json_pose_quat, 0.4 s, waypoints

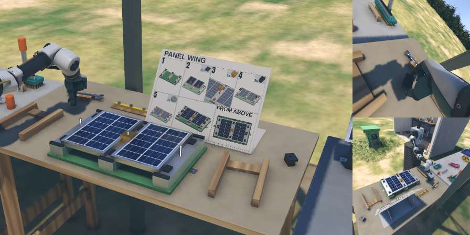R 636 -486 51, 0 0 -100, 98 19 0, 21, tips 15 21 124, 15 71 125, 6 44 69, -10 40 61, -21 39 55. Base. Camera -864 -1152 811, 87 15 -47, 17 -98 2
{"arm": {"position": [0.636, -0.486, 0.051], "rotation": [0.002, 0.636, 0.772, -0.001], "gripper": 0.021, "thumb": [0.015, 0.021, 0.124], "index": [0.015, 0.071, 0.125], "middle": [0.006, 0.044, 0.069], "ring": [-0.010, 0.040, 0.061], "little": [-0.021, 0.039, 0.055]}, "base": [0.000, 0.000, 0.000]}

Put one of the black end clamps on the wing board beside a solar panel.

{"arm": {"position": [0.635, -0.464, 0.129], "rotation": [-0.001, 0.622, 0.783, 0.001], "gripper": 0.006, "thumb": [0.016, 0.036, 0.121], "index": [0.017, 0.056, 0.122], "middle": [0.006, 0.044, 0.064], "ring": [-0.009, 0.041, 0.058], "little": [-0.021, 0.040, 0.052]}}
